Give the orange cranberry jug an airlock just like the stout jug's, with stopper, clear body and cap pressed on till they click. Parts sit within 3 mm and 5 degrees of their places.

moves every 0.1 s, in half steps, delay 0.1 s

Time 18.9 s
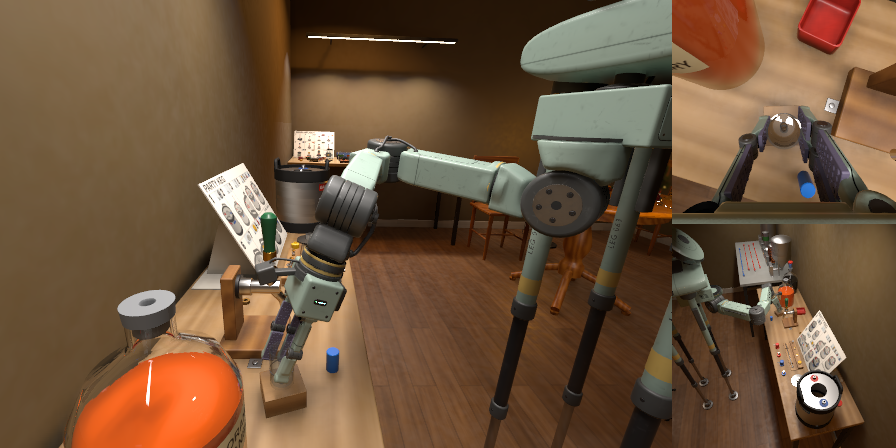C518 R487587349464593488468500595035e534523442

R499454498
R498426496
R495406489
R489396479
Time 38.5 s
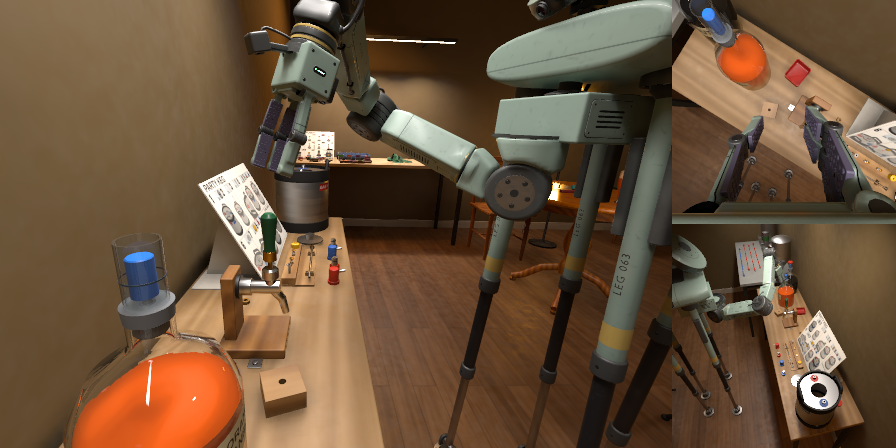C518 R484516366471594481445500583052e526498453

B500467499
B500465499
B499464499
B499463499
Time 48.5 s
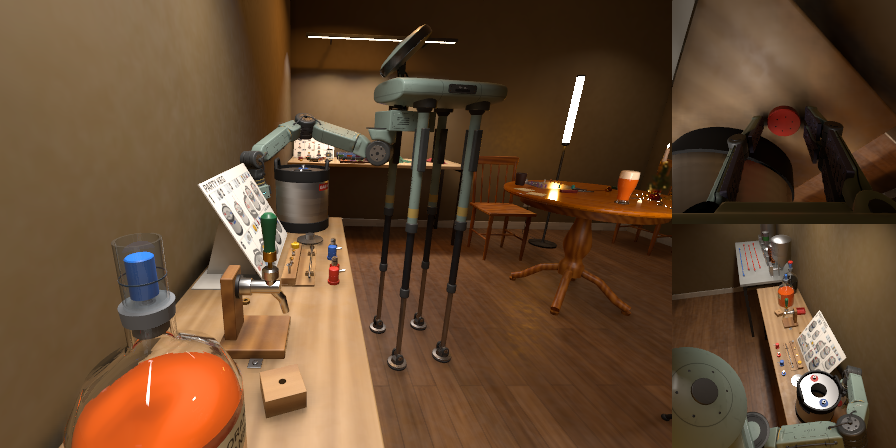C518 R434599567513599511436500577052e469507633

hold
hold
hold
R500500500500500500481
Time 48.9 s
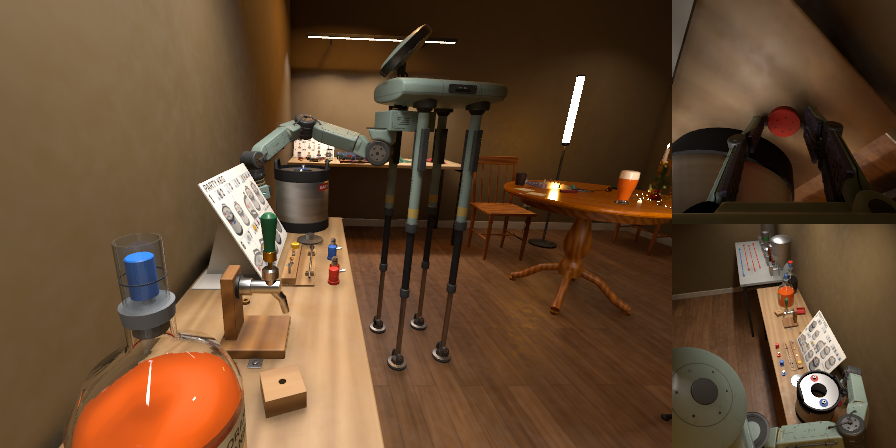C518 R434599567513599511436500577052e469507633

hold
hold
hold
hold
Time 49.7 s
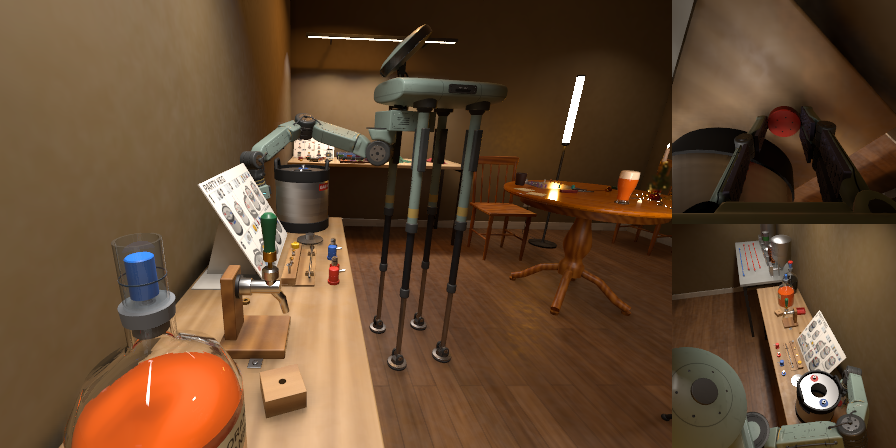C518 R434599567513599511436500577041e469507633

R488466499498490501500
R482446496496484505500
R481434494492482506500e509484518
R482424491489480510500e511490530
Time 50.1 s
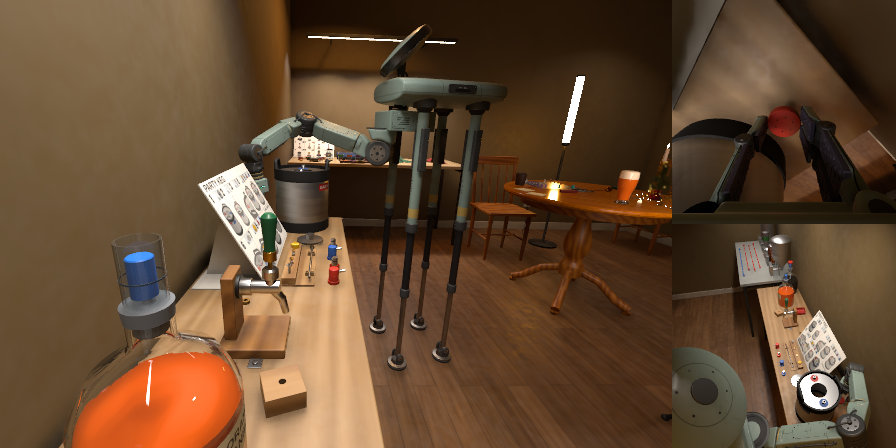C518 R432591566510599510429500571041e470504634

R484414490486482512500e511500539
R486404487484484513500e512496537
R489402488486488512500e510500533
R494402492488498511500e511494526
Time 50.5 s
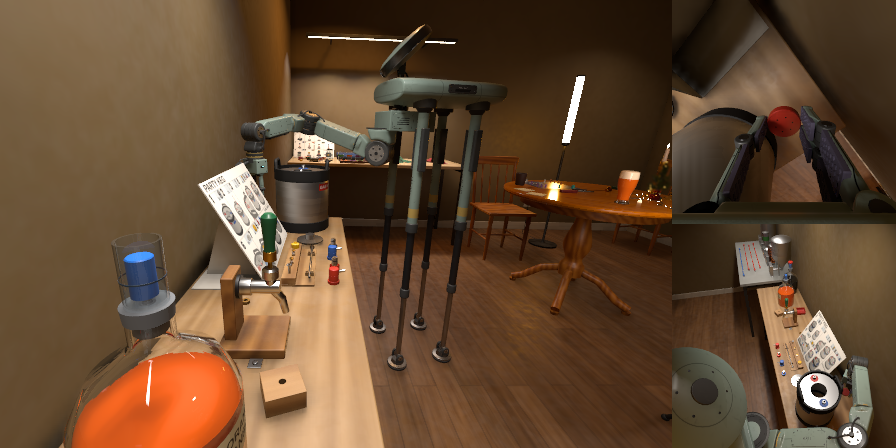C518 R428571563500600500421500561041e473503641

R498402496489510510500e512492523
R503398501491520509500e513484516
R507394505494528505500e510486511
R513396503493534504500e512476505
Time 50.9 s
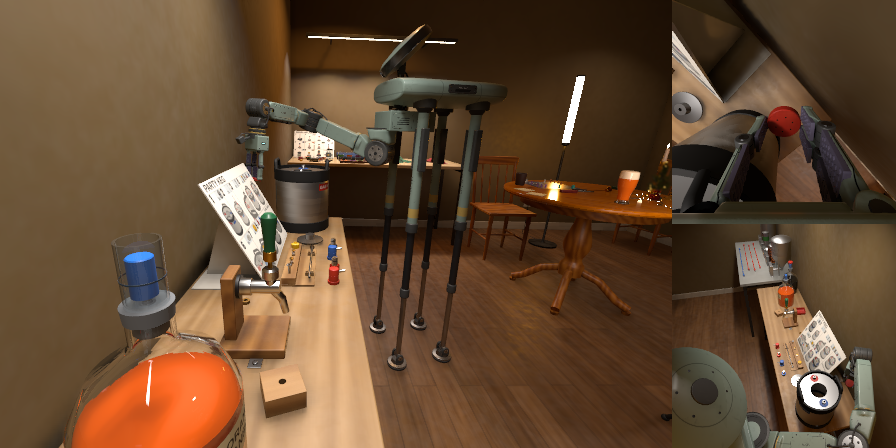C518 R428550563493599493427499568041e475501646

R519410493493536504500e513468498
R530426476493536504500e504482491
R541444461489536501500e499490485
R546460450488534499500e502482481
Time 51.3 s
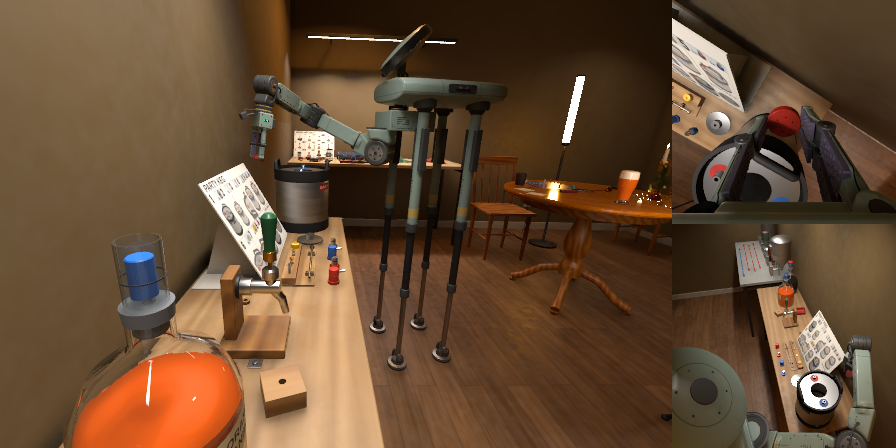C518 R433531560487599490447502585041e477496646

R553468441488534499500e496490475
R558472437488534499500e489500470
R555476436486534498500e491498469
R555474436486536498500e487502462
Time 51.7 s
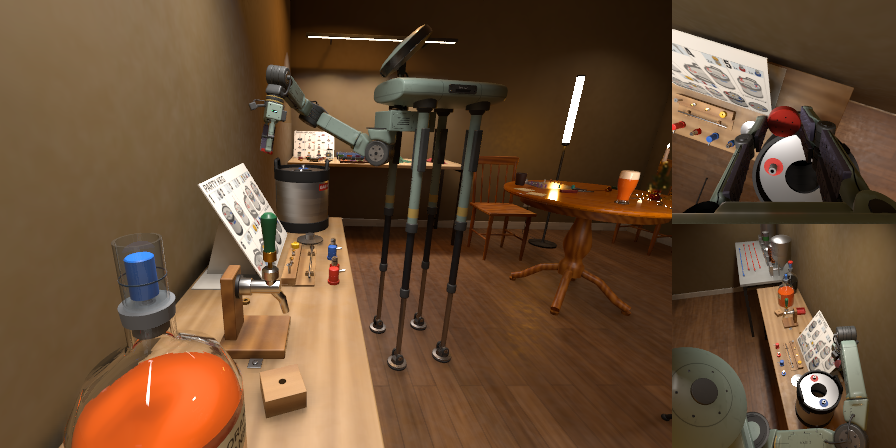C518 R445524548484598485470510595041e476494641

R558472437487536500500e491496460
R554474439487534500500e497484459
R557474435486534498500e493492452
R550476443487530497500e493496452
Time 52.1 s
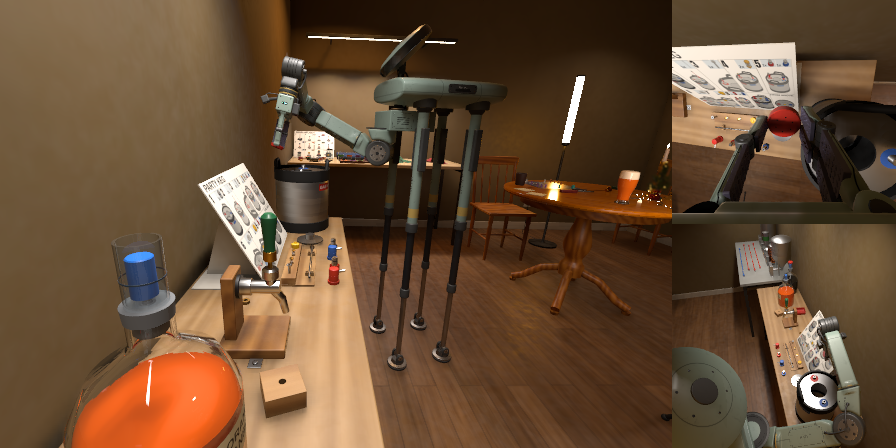C518 R457518534480596480496520598041e475492633

R537482459491524500500e501488466
R523488475494514501500
R512494487497506499500
hold
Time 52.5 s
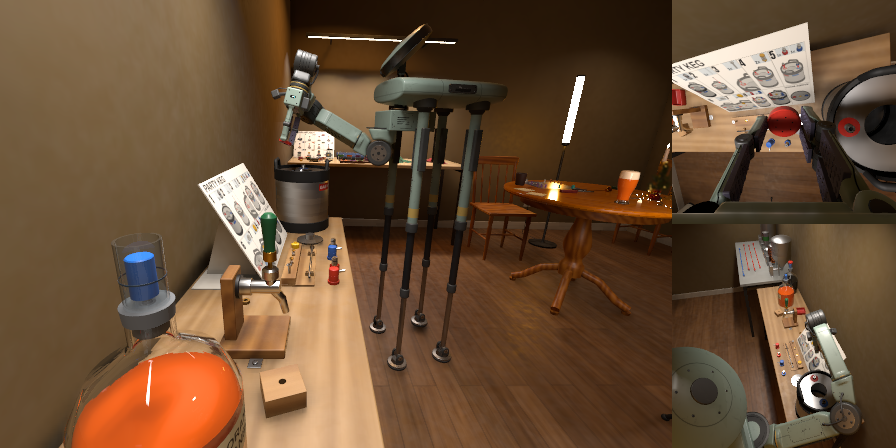C518 R464515526477594477510526596041e475490625

hold
hold
hold
B500502500
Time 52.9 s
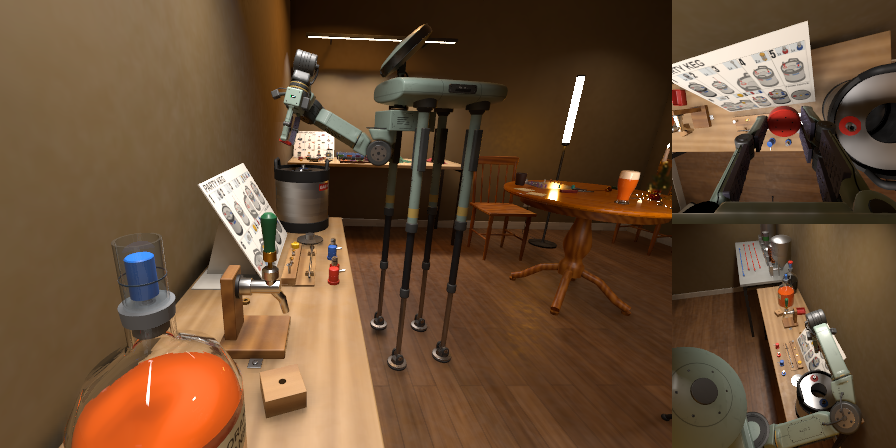C518 R464515526477595477511526596041e475490624

B501505500
B501508500
B502510500
B502512500
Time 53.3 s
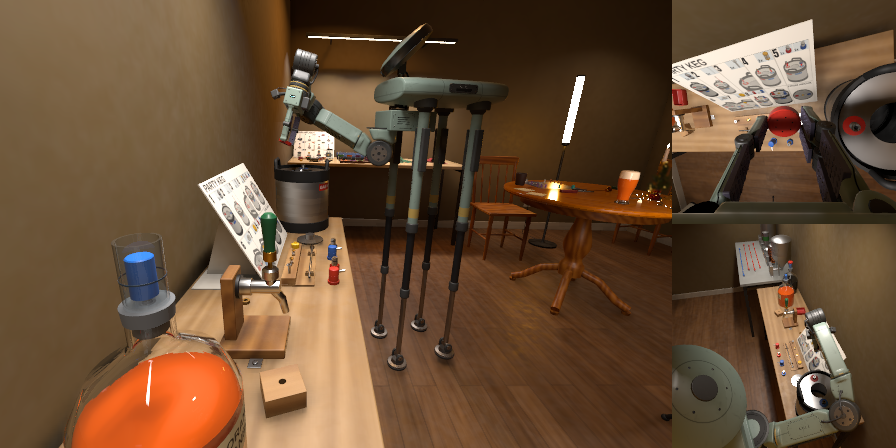C518 R464515524477595477511526596041e475490622

B503514500
B503516500
B503519500
B503522499
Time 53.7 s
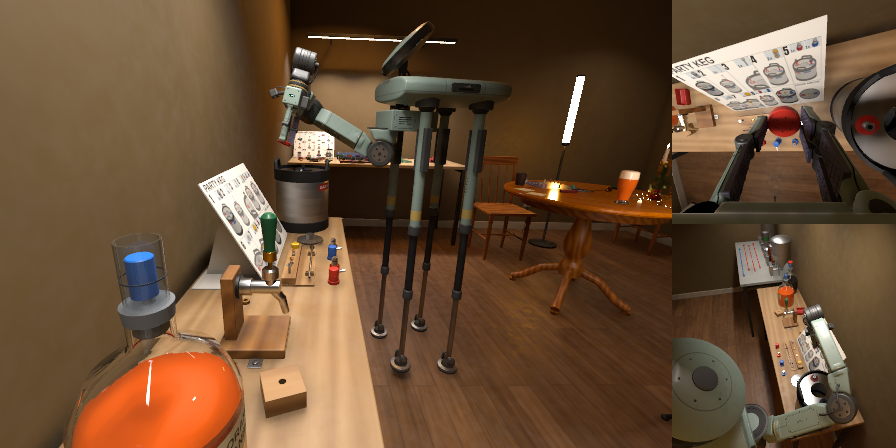C518 R464515517477595477511526596041e475490616

B504524499
B504525500
B505527500
B505530500
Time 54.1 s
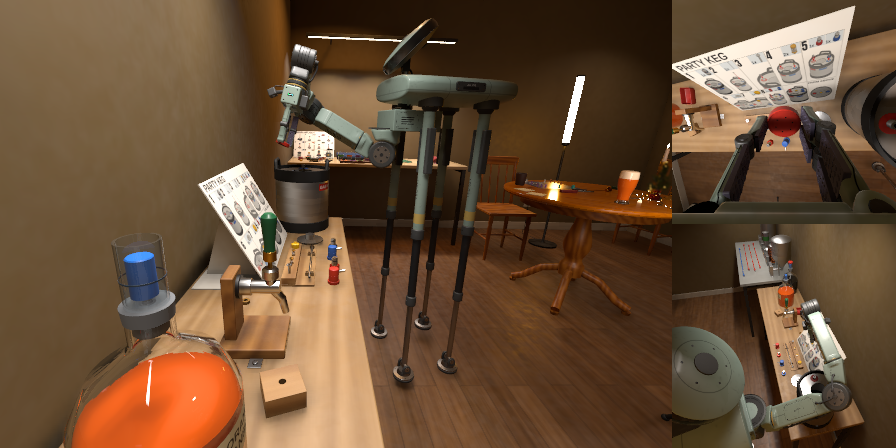C518 R465515507477595477511526596041e475490607

B505532500
B506534500
B506535499
B506536499
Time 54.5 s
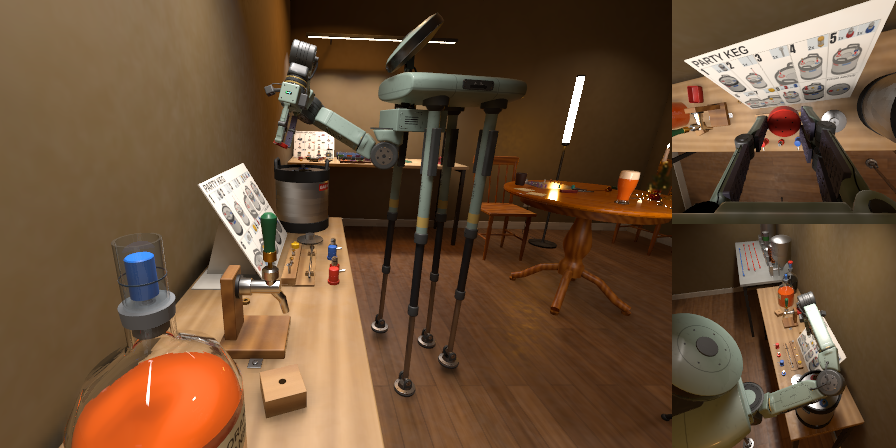C518 R465515493477595477511526596041e476490593

B506537500
B507539500
B507541499
B507542499
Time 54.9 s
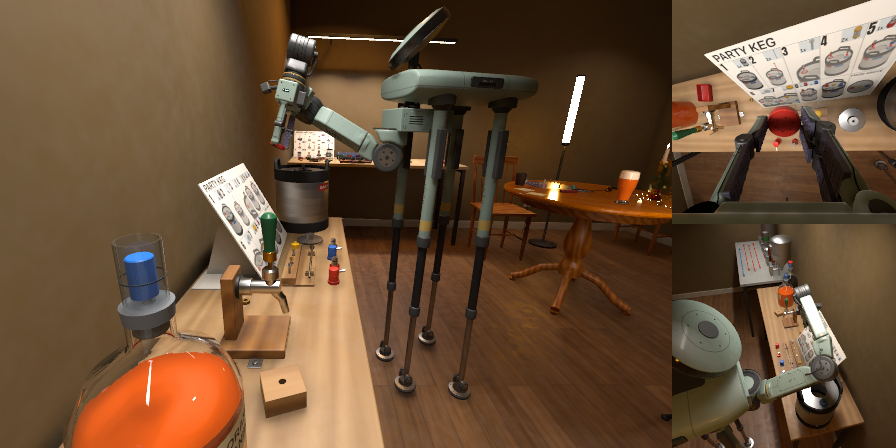C518 R465515477477595477511526596041e476490577

B507543500
B507543500
B508544499
B508545499
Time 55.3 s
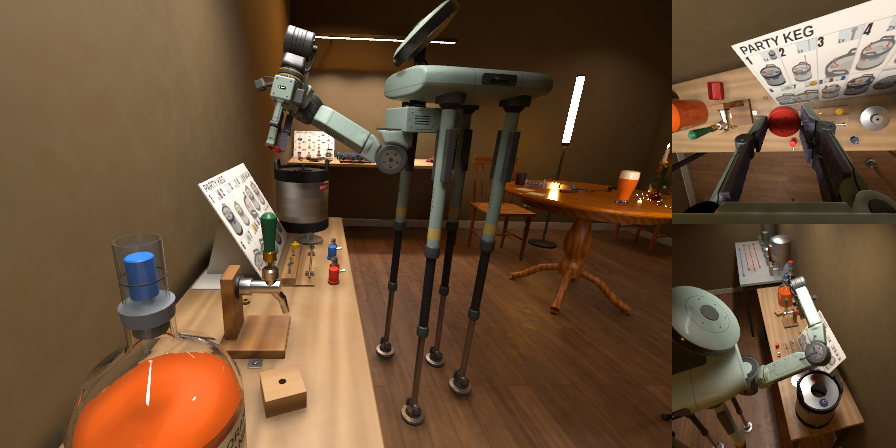C518 R466515458477595477511526596041e477490558

B508547500
B508547500
B507546500
B507546499
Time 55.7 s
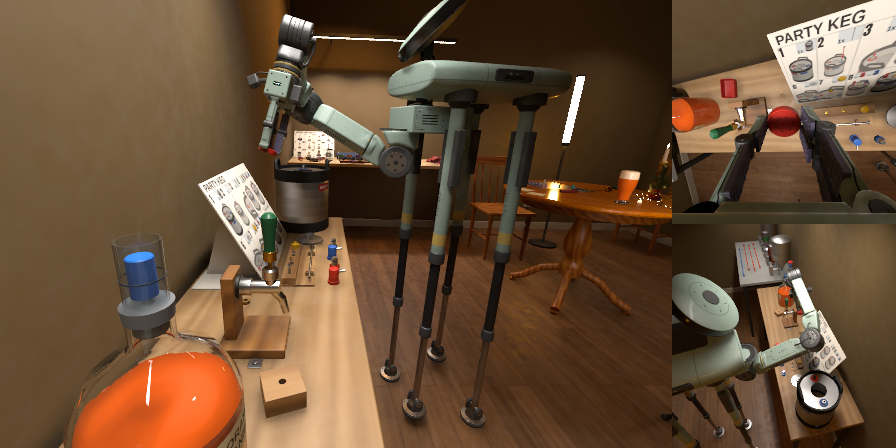C518 R467515438477595478511526596041e478490538

B508547499
B508546499
B508546500
B508545500
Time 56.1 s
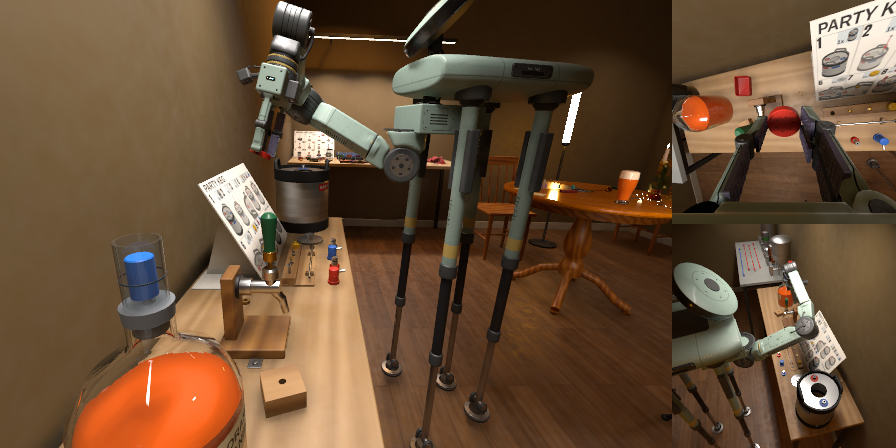C518 R467515418477595478512526596041e478490518

B508546500
B507545499
B507544499
B507543500
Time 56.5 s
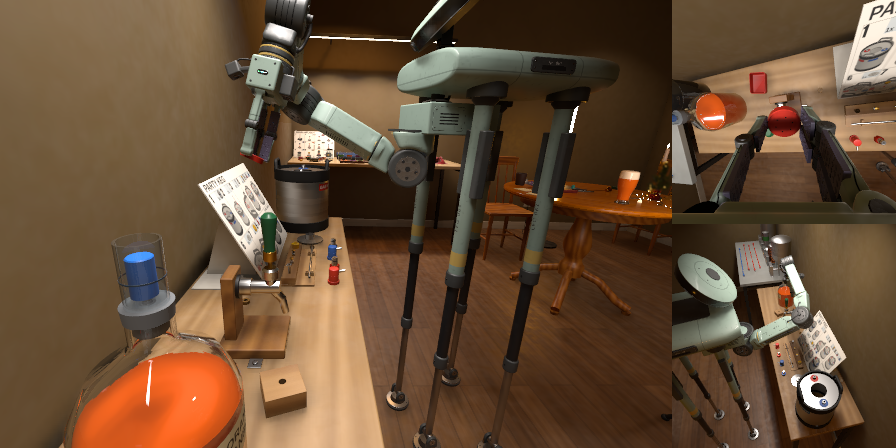C518 R467515398477595478512526596041e479490498

B507543500
B507541499
B507539499
B507538500
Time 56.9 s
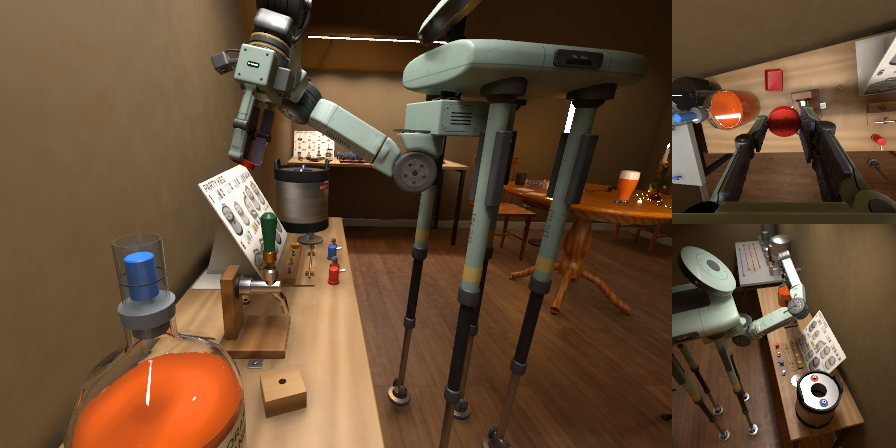C518 R468515380477595478512526596041e480490480

B506537500
B506536500
B506535499
B506532499
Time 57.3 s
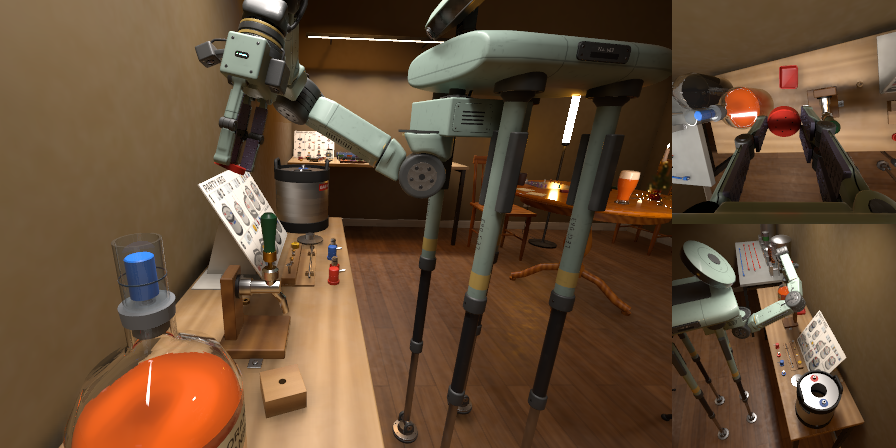C518 R468515364477595478512526596041e480490464

B505530500
B504528500
B504526500
B504524500
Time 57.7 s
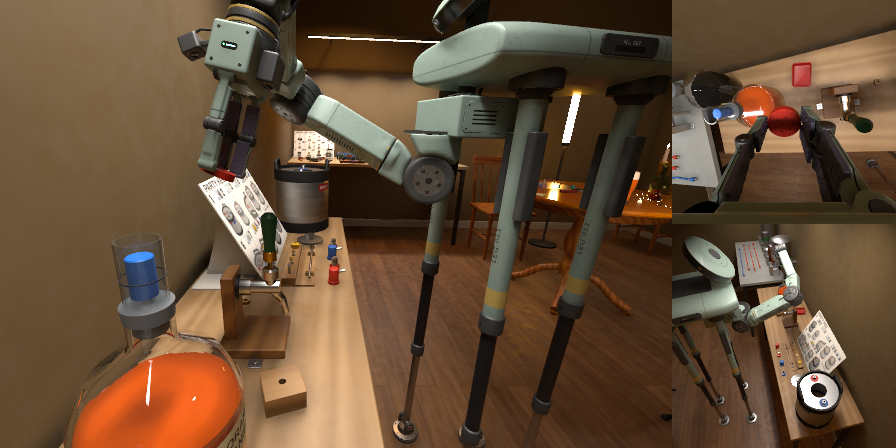C518 R469515351477595478512526596041e480490451

B504522500
B504520500
B503518499
B502516499
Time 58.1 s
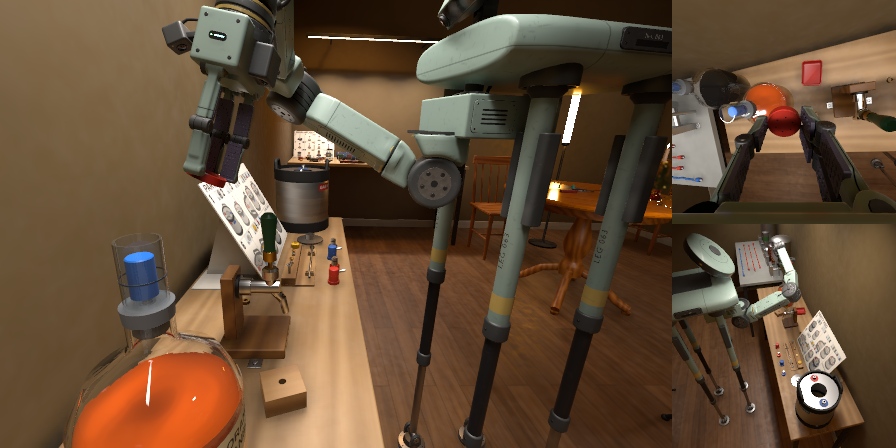C518 R469515342477595478512526596041e480490441

B502513500
B502511500
B502508500
B501505500
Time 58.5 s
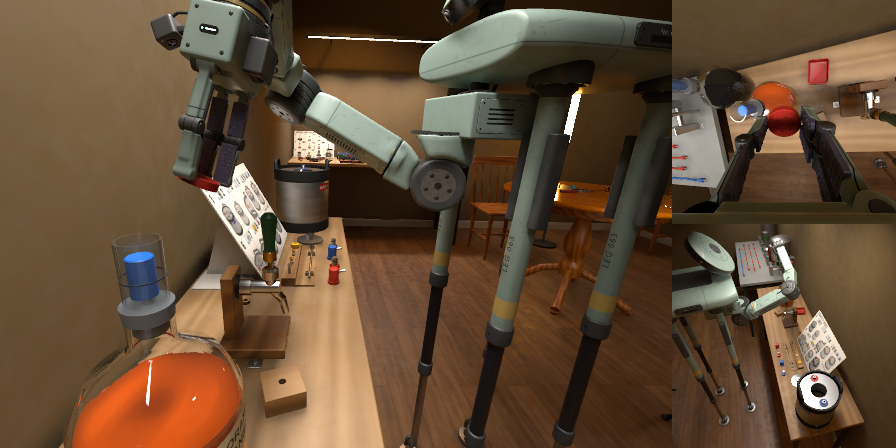C518 R469515336477595478512526596041e481490435

B500503500
hold
hold
hold
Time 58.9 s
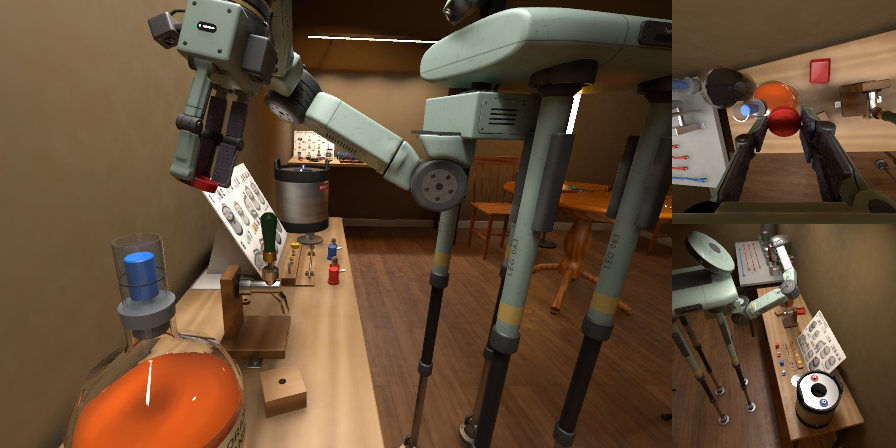C518 R469515335477595478512526596041e481490433

R498500492500506496500
R495502482502512490500
R493502472503520485500
R493502468504524482500
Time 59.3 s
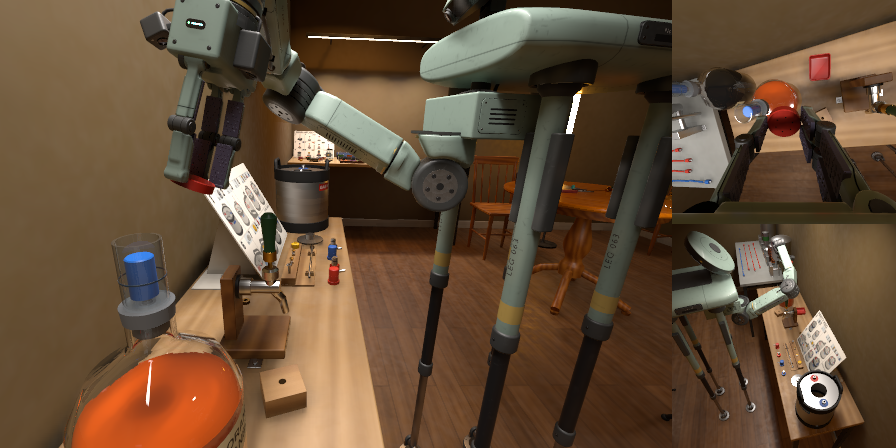C518 R468515333480596480520524595041e481489431

R493502465502526481500
R491504464502526481500
R491504464503526480500
R491504464503526480500
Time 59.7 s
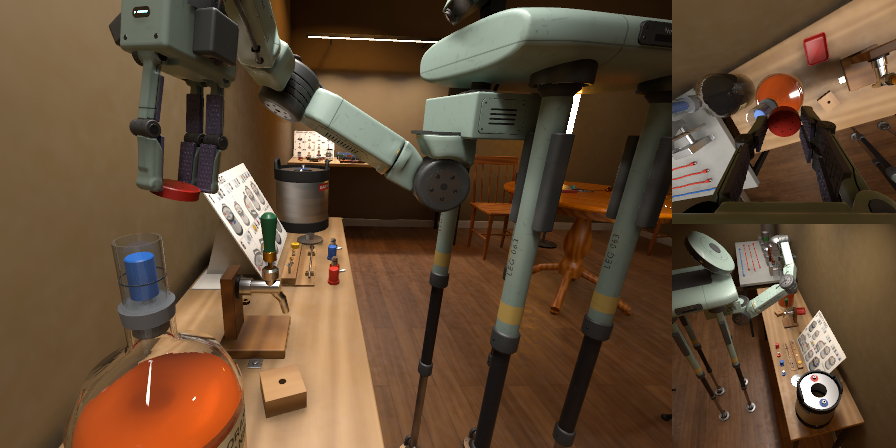C518 R466516325491599485541517590041e481489420

R493502463502526481500
R491502464502526481500
R492502466503526480500
R492506466503526480500
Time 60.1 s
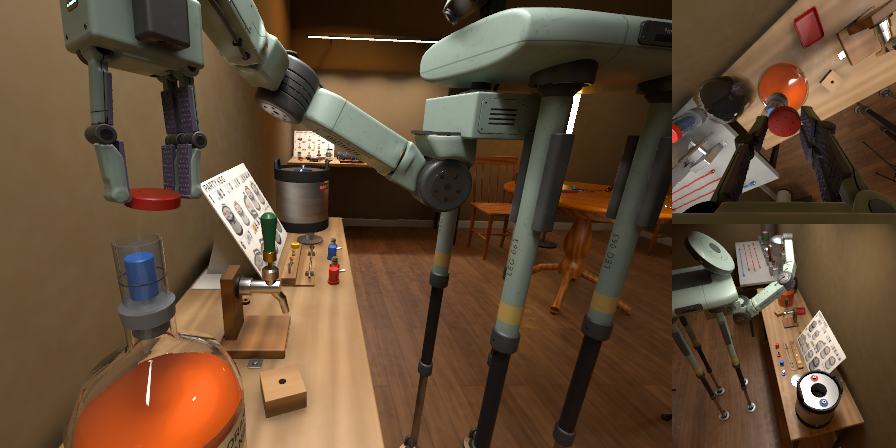C518 R465516318504599488559507580041e482490408

R495518473502520486500
R495526482500512491500
R498520492
hold
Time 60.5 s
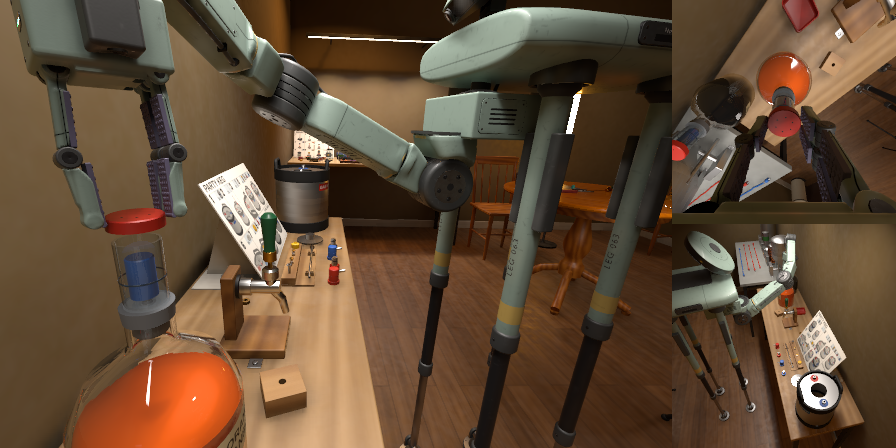C518 R463520313512599488569500572041e482493400

R500502500
hold
hold
hold
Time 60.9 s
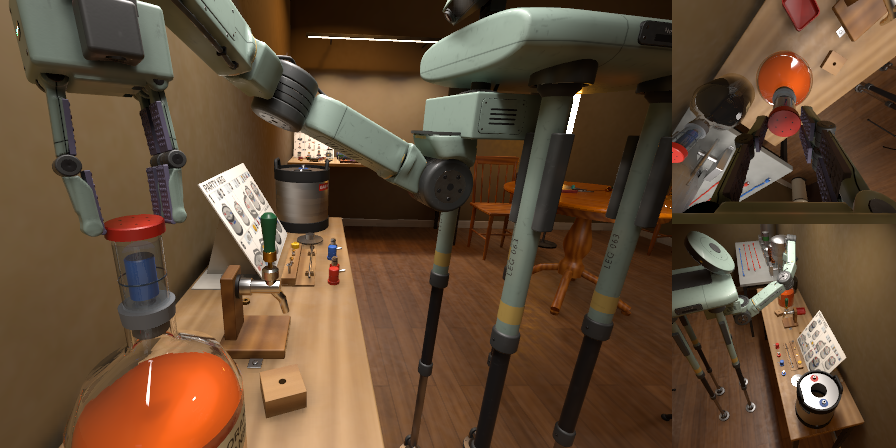C518 R463521313512599488569500572041e482493400

hold
R500504500
R499508503
R499510503
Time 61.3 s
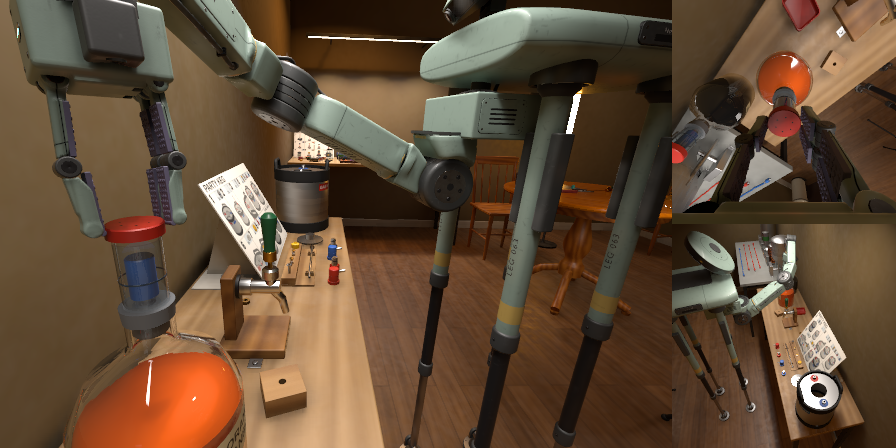C518 R463521313512599488569500572041e482493400

R498510501
R500510500
R500508500
R500506500
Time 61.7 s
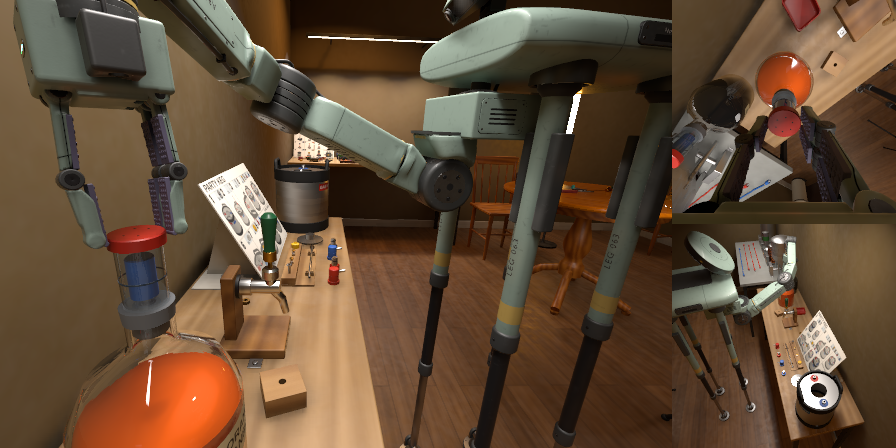C518 R463523313512599488569500572041e481494401

R499506498
hold
hold
R499510498
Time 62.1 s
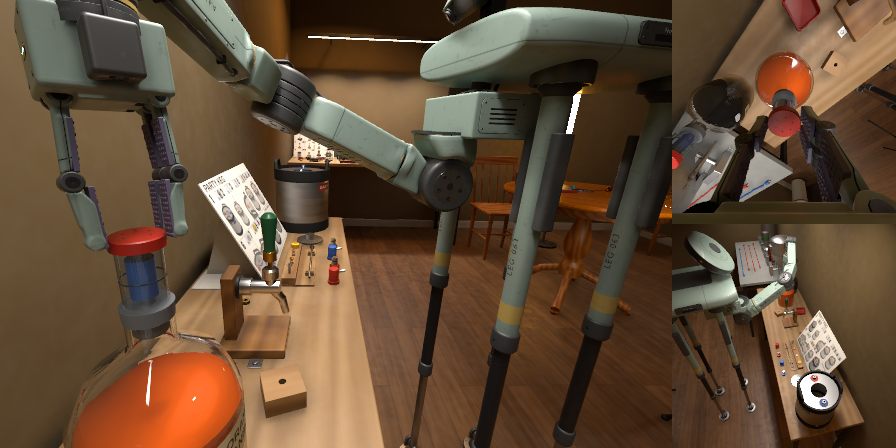C518 R463524313512599488569500572041e481495401

R499512498
R497516499
R497520499
R499520498
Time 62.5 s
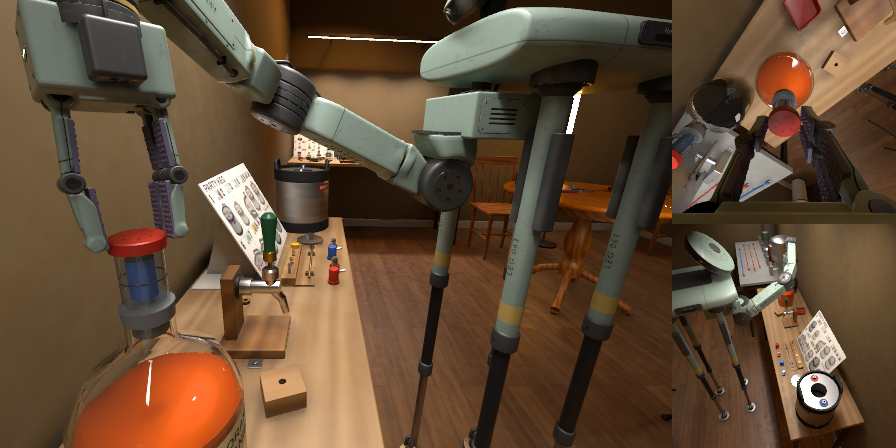C518 R463524313512598488569500572041e481495401

R498524496
R498524496502500499500
hold
hold
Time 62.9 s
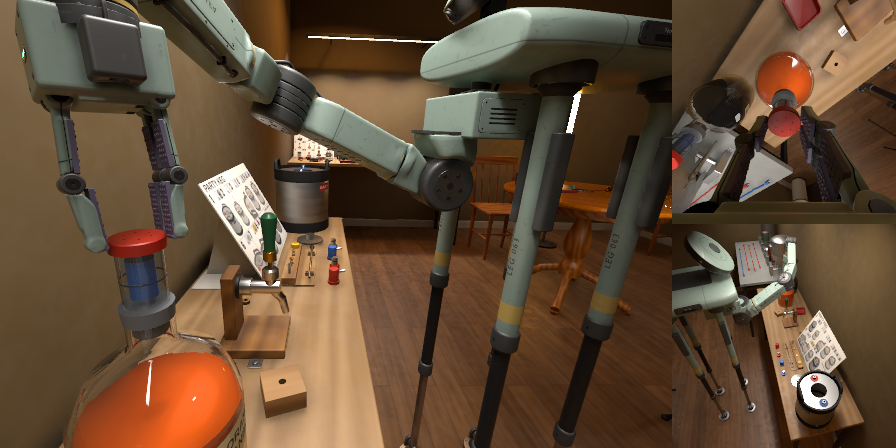C518 R463524313512598488569500572041e481495401

R499516498
R500508500502500499515
R500506500
hold
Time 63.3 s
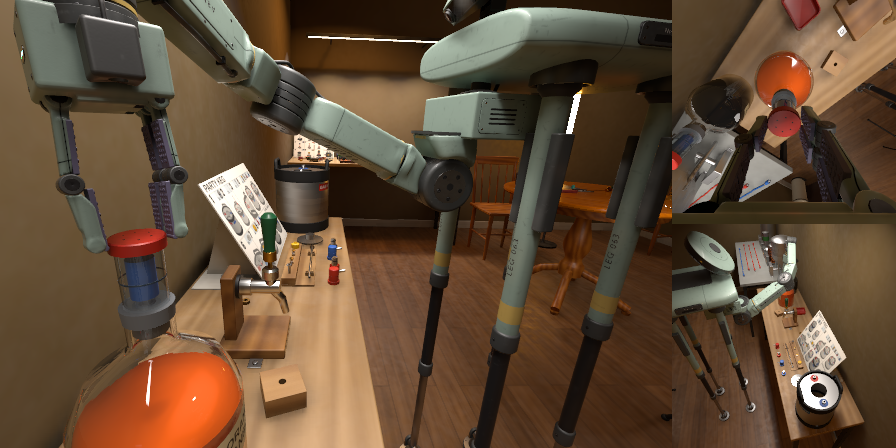C518 R463524313513598488569499572044e481495401

hold
hold
hold
R500502500
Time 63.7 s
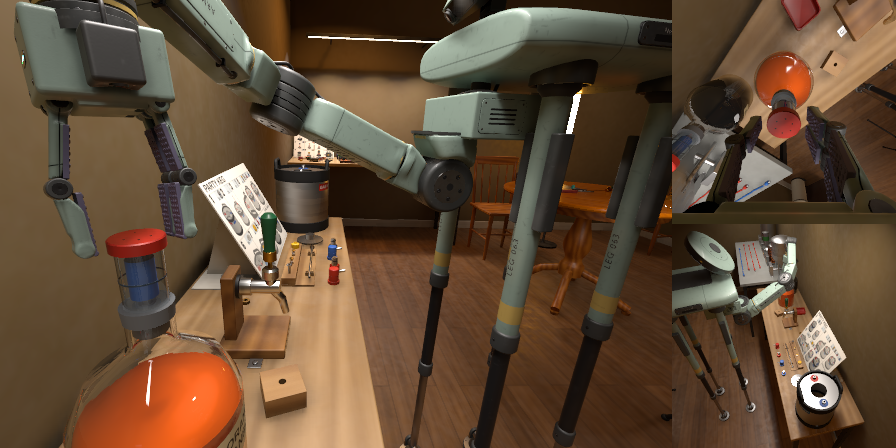C518 R463525313513599489569499572056e481495401

R500518500
R500536500
R500554500
R500560500
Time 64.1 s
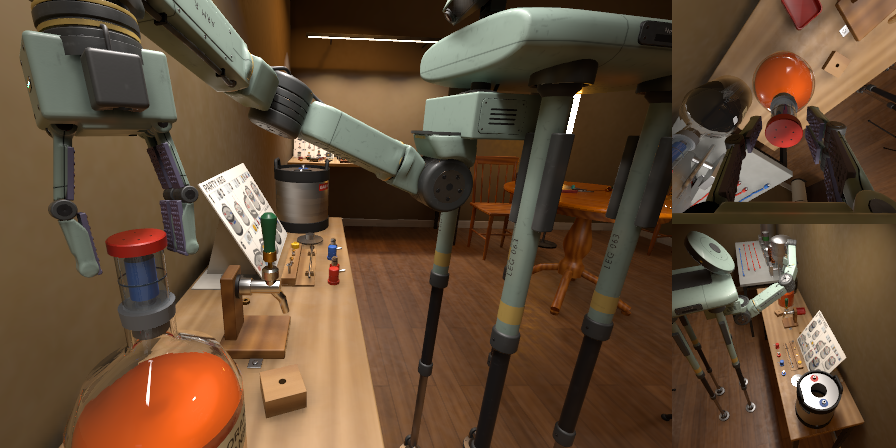C518 R463530313513599489569499572056e480497402

R501554502
R500538500
R500522500
hold
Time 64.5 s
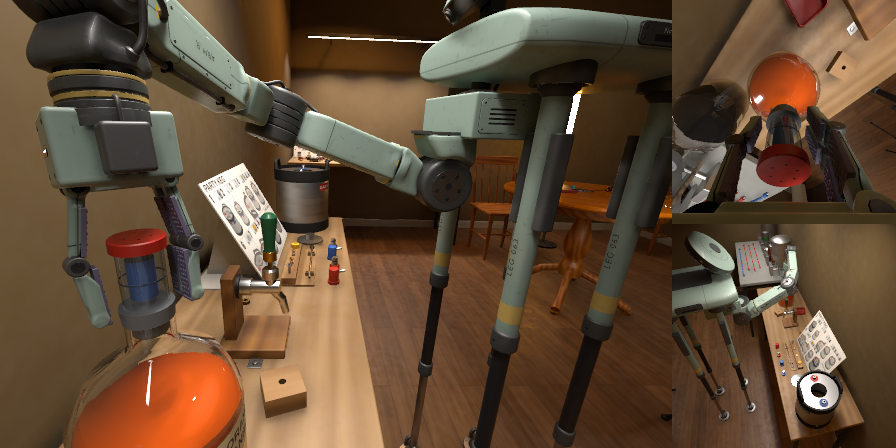C518 R463540313513599489569499572056e477502405

hold
R500500500500500500477
R500500500
hold
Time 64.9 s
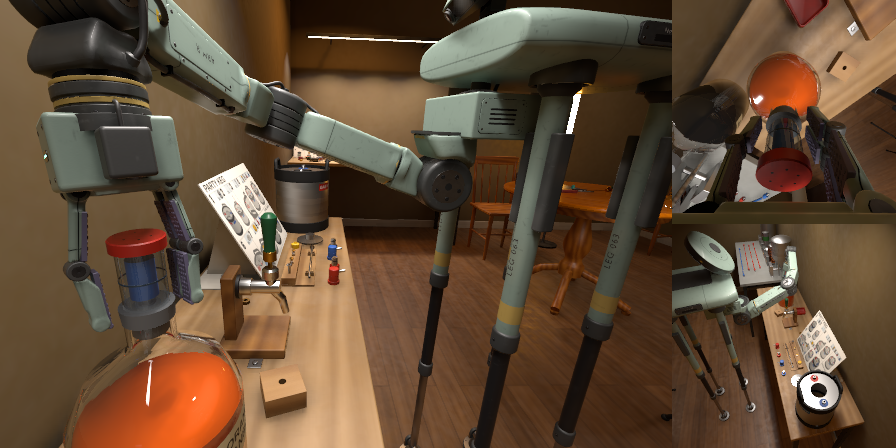C518 R463541313513599488569499572054e477502405

hold
hold
hold
hold
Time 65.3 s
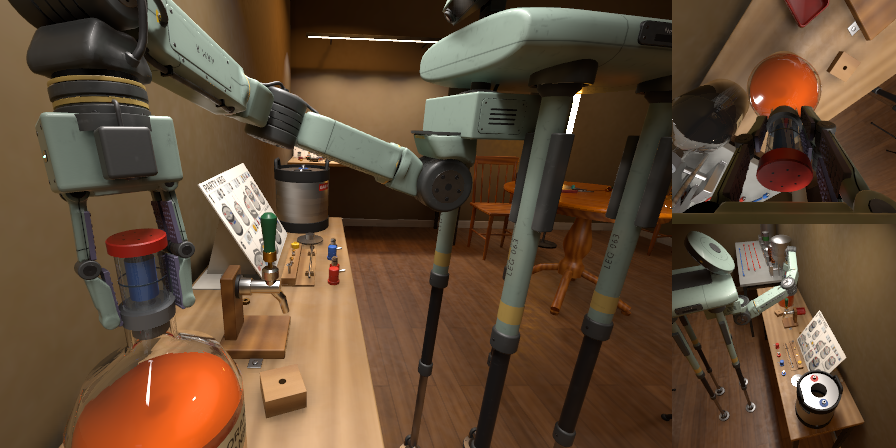C518 R463541313513598488569500572041e477502405

R501500502500500500491
hold
hold
hold
